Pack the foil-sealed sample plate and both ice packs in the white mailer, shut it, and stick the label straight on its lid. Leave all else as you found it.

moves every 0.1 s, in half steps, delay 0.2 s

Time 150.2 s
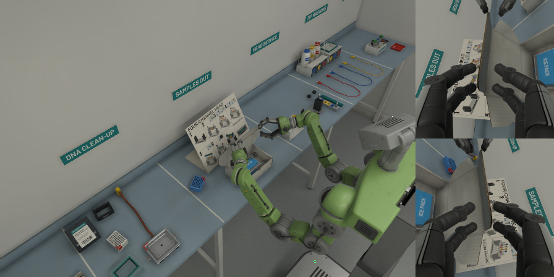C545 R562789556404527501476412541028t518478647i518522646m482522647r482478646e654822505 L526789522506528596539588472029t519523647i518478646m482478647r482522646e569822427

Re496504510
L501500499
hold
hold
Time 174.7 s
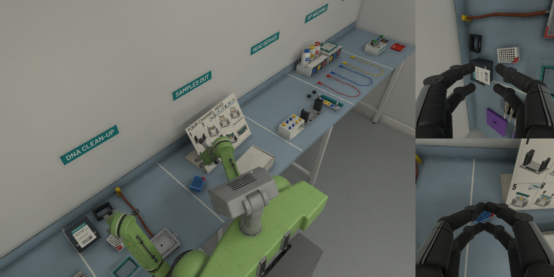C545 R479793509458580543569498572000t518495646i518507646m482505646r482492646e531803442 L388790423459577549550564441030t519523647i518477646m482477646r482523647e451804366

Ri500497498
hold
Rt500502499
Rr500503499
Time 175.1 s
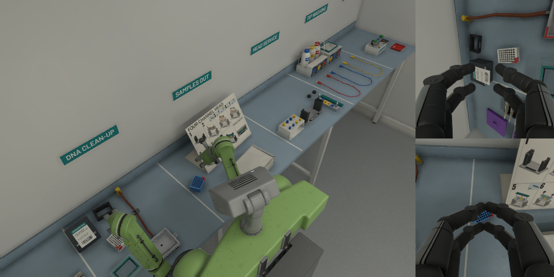C545 R479793509458580543569497572000t518495646i518508646m482505646r482492646e531803442 L388790423459577549550564441030t519523647i518477646m482477646r482523647e451804366

hold
L496502499
L465520496497498497500
L432540492494498494500
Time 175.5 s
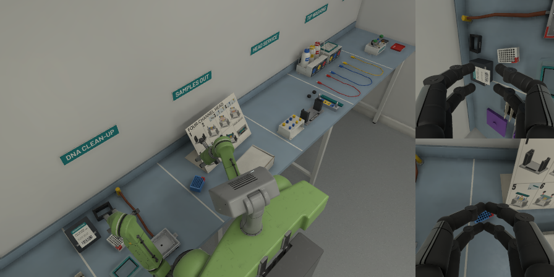C545 R479793509458580543569498572000t518495646i518508646m482505646r482492646e531803442 L387790423459577549550564441030t519523647i518477646m482477646r482523647e451804366

L414550491494496494500
L411552491494496494500
L414550491493496496500
L415548489493496496500
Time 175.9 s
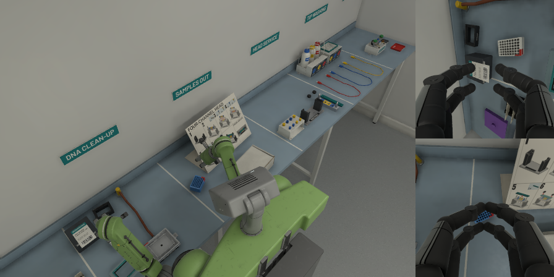C545 R479793509458580543569498572000t518495646i518508646m482505646r482492646e531803442 L371801422462581544554559440030t519523647i518477646m482477646r482523647e442804367

L417548491494496497500
L422546491494496497500
L450528493
hold
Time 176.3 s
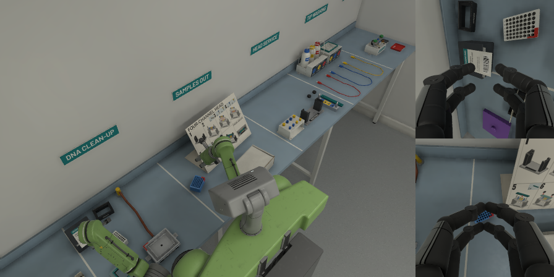C545 R479793509458580543569497572000t518495646i518508646m482505646r482492646e531803442 L353811421464585539558553438030t519523647i518477646m482477646r482523647e431804369

L501500499
hold
L501504501
L486538517
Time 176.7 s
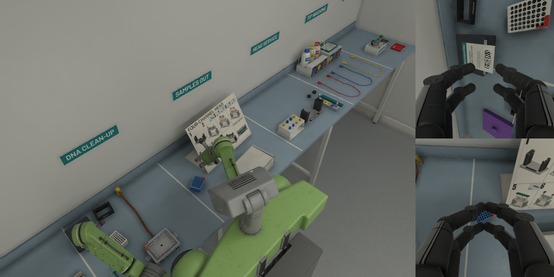C545 R479793509458580543569497572000t518495646i518508646m482505646r482492646e531803442 L350813420463585539558553438030t519523647i518477646m482477646r482523647e430804369

L470574533
L469580534
L478568526
L490548513
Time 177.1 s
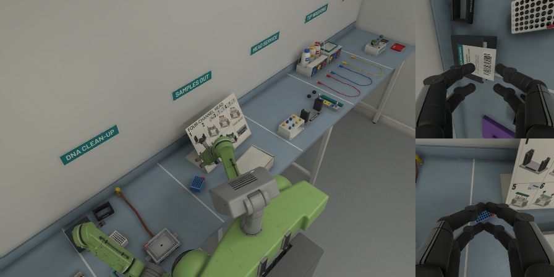C545 R479793509458580543569497572000t518495646i518508646m482505646r482492646e531803442 L345825426464585539558553438030t519523647i518477646m482477646r482523647e429807371

L499532504
L499520504
Ri500496499 L496516507500500500500
L492508511
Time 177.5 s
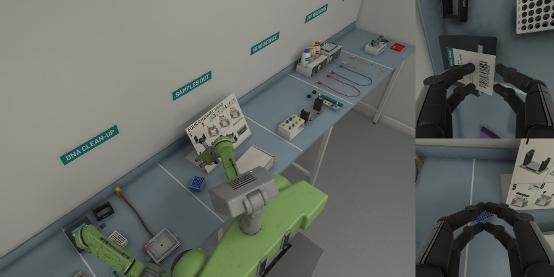C545 R479793509458580543569497572000t518495646i518508646m482505646r482492646e531803442 L343834428463585539558553438030t519523647i518477646m482477646r482523647e430810371

L489502511t500497500i500503500m500502500r500497500
L490498510501500501500t500495500i500505500m500505500r500495500
L494494506503500503500t500495500r500494500
L501492501503500503500t500495500i500505500m500505500r500494500
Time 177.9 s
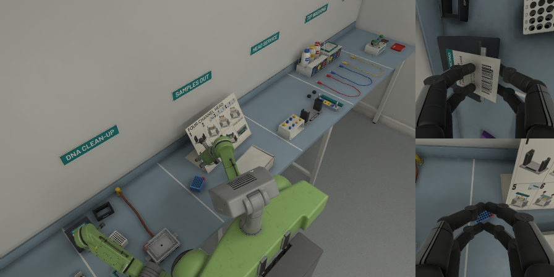C545 R479793509458580543569497572000t518495646i518508646m482505646r482492646e531803442 L341835431464585539558553438025t519520647i518480647m482479646r482521647e428809373

L504492496504500504500t500495500i500505500m500505500r500494500
L504492496506500506500t500495500i500505500m500505500r500494500e506516494
L504492496504500504500t500495500i500505500m500505500r500494500
L504494499504500504500t500495500i500505500m500505500r500494500
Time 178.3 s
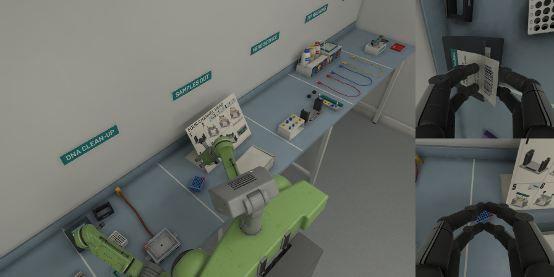C545 R479793509458580543569497572000t518495646i518508646m482505646r482492646e531803442 L341834431461582541556557440013t519514647i518485647m482485647r482514647e429811372

L504492499504500504500t500495500i500505500m500505500r500494500
L504494496504500504500t500500499i500505500m500505500r500499499
L503492497506500506500t500501500i500505500m500505500
L503494497504500504500i500505500m500505500
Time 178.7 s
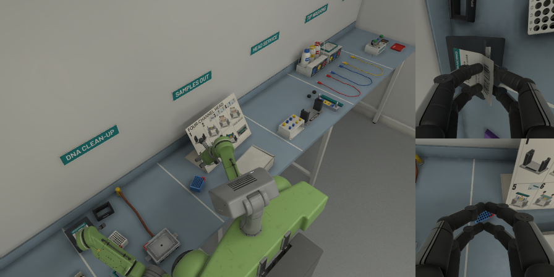C545 R479793509458580543569497572000t518495646i518508646m482505646r482492646e531803442 L341832430459580544555560442002t519509647i518491647m482491647r482509647e430813371

L504494496504500504500t500495498i500505497m500505497r500492497
L504494499504500504500t500488495i500513493m500513493r500482493
L504494499t500482491i500521487m500521487r500474486
L503488500t500484492i500523486m500524486r500474486
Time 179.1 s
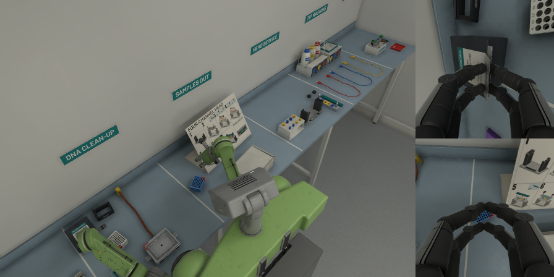C545 R479793509458580543569497572000t518495646i518508646m482505646r482492646e531803442 L341831430456577546553564444000t519508646i518495646m482494646r482508646e432815370

L500482503
L497478506r500476487
L496476507r500477487
L492474509
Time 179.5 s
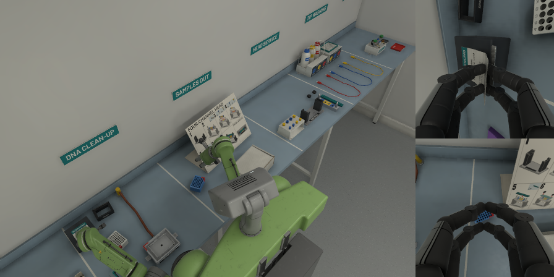C545 R479793509458580543569497572000t518495646i518508646m482505646r482492646e531803442 L341828431456577547553564444000t519506645i518495645m482495645r482505645e431813370

L490474510
L492472511
L490472513
L489470514
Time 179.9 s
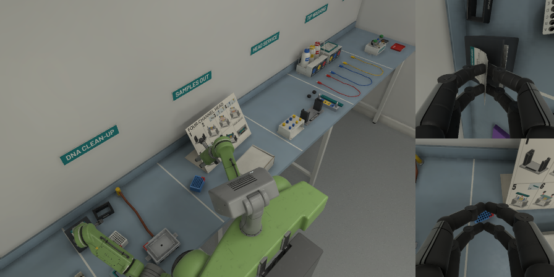C545 R479793509458580543569497572000t518495646i518508646m482505646r482492646e531803442 L339823433456577547553564444000t519506645i518495645m482495645r482505645e428809372

L487470513
L487464513
L489458511
L496448507501500501500
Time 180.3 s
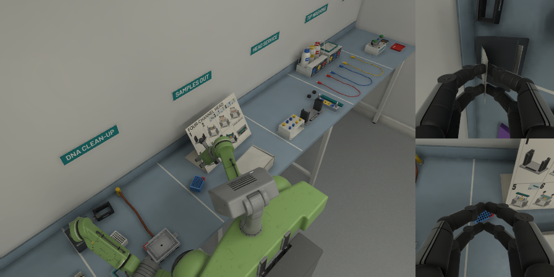C545 R479793509458580543569497572000t518495646i518508646m482505646r482492646e531803442 L336817436456577547553564444000t519506645i518495645m482495645r482505645e424804375

L507440499
L532444490
L562452483501502501500
L588462477503504503500
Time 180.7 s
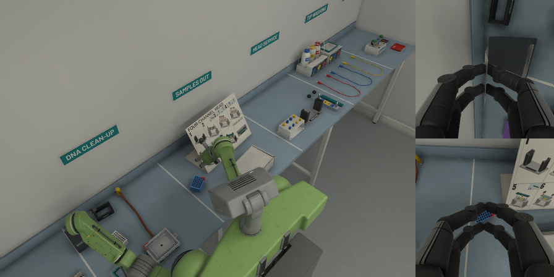C545 R479793509458580543569497572000t518495646i518508646m482505646r482492646e531803442 L337805436456576547552565444000t519506645i518495645m482495645r482505645e423799376

L602468474503504503500
L606472473503504503500
L607472471504504501500
L607474471504504501500
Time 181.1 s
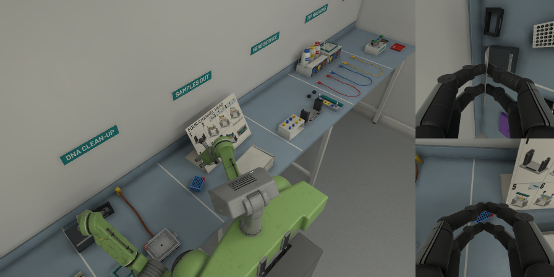C545 R479793509458580543569497572000t518495646i518508646m482505646r482492646e531803442 L357798431454574550549568445000t519506645i518495645m482495645r482505645e435804372

L607474474504504501500
L607474471501504501500
L600474473501504501500
L564484484
